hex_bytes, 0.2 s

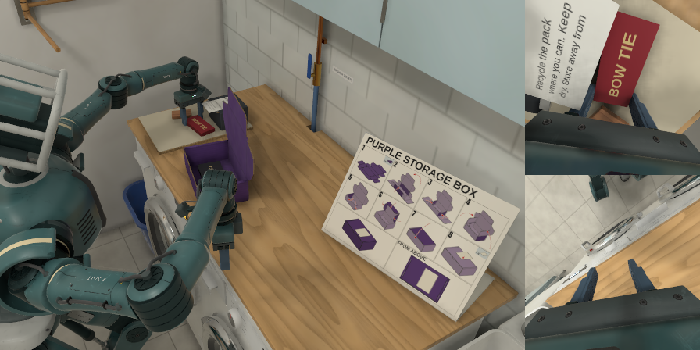R -90 843 789, 0 100 0, -13 0 99, 55. L -261 954 1575, -1 100 -1, -78 -1 -62, 59. Base. Camera 980, 0 61 79, 100 0 0

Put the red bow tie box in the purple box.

8008008008008008008037FB81C7DE800800800808800800800
